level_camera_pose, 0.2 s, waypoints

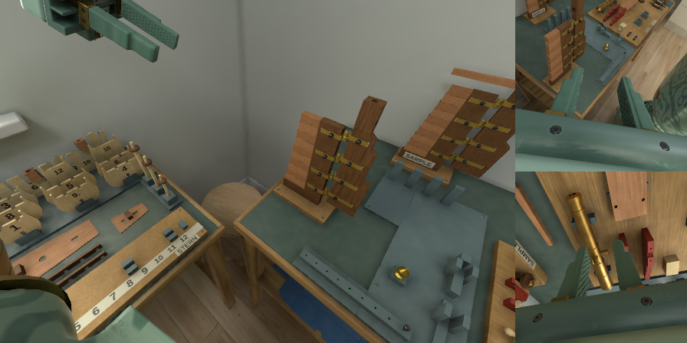R 697 336 21, -15 98 14, -68 0 -74, 28. L -127 84 314, 85 49 -19, -22 0 -98, 41. Base. Camera 481, 0 71 70, 100 0 0
R674584255485598514432500426028 L468521329585549481478500402041 B500500500

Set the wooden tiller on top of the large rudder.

R674584255486598514433500426028 B547464505
